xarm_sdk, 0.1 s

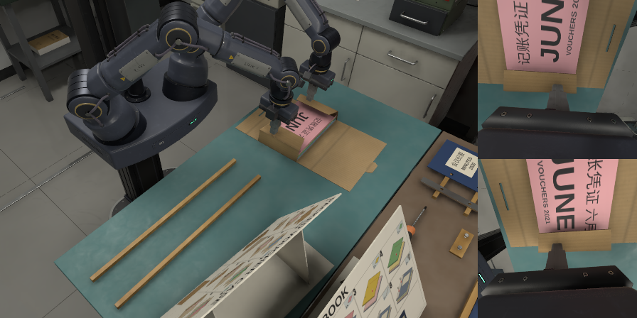R 427 182 64, -9 -1 -100, 100 4 -9, 0. L 419 396 64, -9 0 -100, -99 -4 9, 0. Base. Camera 935 -561 902, -45 51 -74, 75 66 0
right.set_servo_cartesian([427.3, 182.2, 64.0, -174.9, 0.4, 92.3])
right.set_gripper_position(0)
left.set_servo_cartesian([419.4, 396.3, 63.8, 174.8, 0.4, -87.5])
left.set_gripper_position(0)
base.move(0.0, 0.0, 0.0)

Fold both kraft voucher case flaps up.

right.set_servo_cartesian([427.1, 183.9, 59.1, -175.0, 0.1, 92.3])
left.set_servo_cartesian([419.6, 393.6, 58.3, 174.7, 0.1, -87.6])
base.move(-0.1, -0.1, 0.0)
